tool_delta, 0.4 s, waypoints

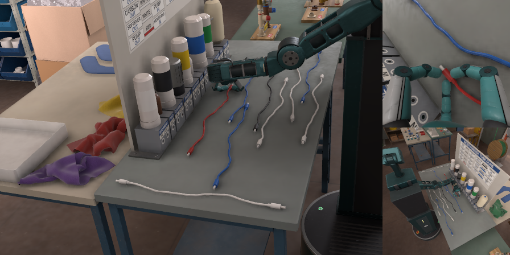R 59 843 1743, 15 82 55, -22 57 -79, 20, tips 0 -19 136, 16 9 136, -16 9 136. Base. Camera 850, -6 50 86, 99 12 0

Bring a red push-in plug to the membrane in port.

R500502503500500499495t500504500i497499500m503498500 B500500500
